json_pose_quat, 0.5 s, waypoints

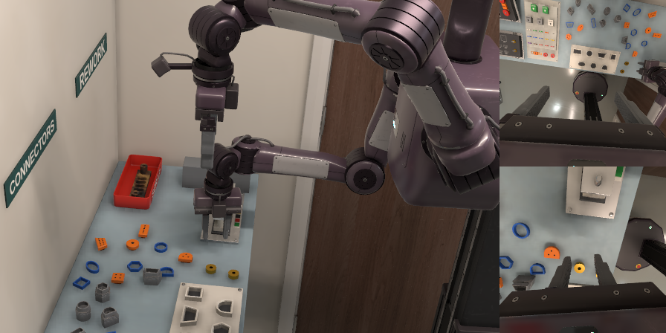R 490 -193 81, 0 -1 -100, -99 -15 0, 38. L 507 154 522, 0 0 -100, 0 -100 0, 110. Base. Camera 477 1272 1138, -3 -86 -51, -100 0 7
{"right": {"position": [0.490, -0.193, 0.081], "rotation": [0.002, 0.757, -0.653, 0.004], "gripper": 0.038}, "left": {"position": [0.507, 0.154, 0.522], "rotation": [0.000, 1.000, -0.001, 0.000], "gripper": 0.110}, "base": [0.000, 0.000, 0.000]}

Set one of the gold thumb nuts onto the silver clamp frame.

{"right": {"position": [0.494, -0.141, 0.059], "rotation": [0.002, 0.781, -0.625, 0.003]}, "left": {"position": [0.508, 0.154, 0.522]}}
